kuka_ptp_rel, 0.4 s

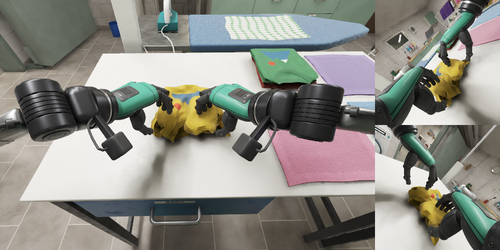R joints 87 67 -88 141 38 -46 55, 424 -55 962, 26 21 -94, 74 58 34, 53, tips 15 13 124, 21 81 125, 4 81 125, -13 81 122, -28 83 109. L joints 48 62 -48 142 43 -56 37, 424 68 968, 27 -20 -94, -74 59 -33, 51, tips 15 -14 124, 21 -80 126, 4 -80 125, -13 -80 122, -28 -83 110. Torso joints 234. Base. Head 0 42. Camera 141 0 1281, 65 0 -76, 0 -100 0

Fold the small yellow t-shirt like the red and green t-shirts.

R: PTP_REL {A1 -4.75, A2 -1.75, A3 -0.97, A4 -1.26, A5 -8.96, A6 1.21, A7 3.71}
R: GRIP(54.8)
R: SET_index({index_x 0.1, index_y 1.6, index_z 0.0})
R: SET_middle({middle_x -0.1, middle_y 1.7, middle_z 0.0})
L: PTP_REL {A1 -4.66, A2 -1.53, A3 -2.15, A4 -1.11, A5 -8.73, A6 3.66, A7 1.93}
L: GRIP(54.3)
L: SET_thumb({thumb_x -0.1, thumb_y 1.3, thumb_z 0.0})
L: SET_index({index_x 0.0, index_y -1.3, index_z 0.0})
L: SET_middle({middle_x 0.0, middle_y -1.4, middle_z 0.0})
L: SET_ring({ring_x 0.0, ring_y -1.3, ring_z 0.0})
